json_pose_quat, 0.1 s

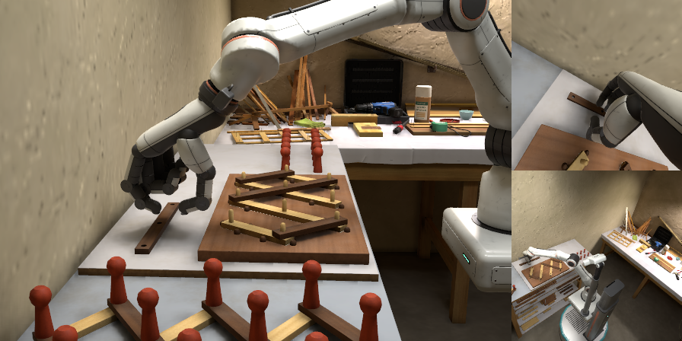R 733 325 50, -2 -1 -100, 99 -14 -2, 14, tips 24 42 155, 25 92 157, 8 61 105, -14 57 94, -30 55 85. Base. Camera 543 1243 363, 5 -97 -25, -100 -5 -1
{"arm": {"position": [0.733, 0.325, 0.050], "rotation": [0.002, -0.756, -0.655, 0.010], "gripper": 0.014, "thumb": [0.024, 0.042, 0.155], "index": [0.025, 0.092, 0.157], "middle": [0.008, 0.061, 0.105], "ring": [-0.014, 0.057, 0.094], "little": [-0.030, 0.055, 0.085]}, "base": [0.000, 0.000, 0.000]}

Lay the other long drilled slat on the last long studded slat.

{"arm": {"position": [0.758, 0.319, 0.038], "rotation": [-0.001, -0.722, -0.692, 0.000], "thumb": [0.024, 0.041, 0.155], "middle": [0.009, 0.062, 0.105], "ring": [-0.014, 0.057, 0.093], "little": [-0.030, 0.056, 0.084]}}
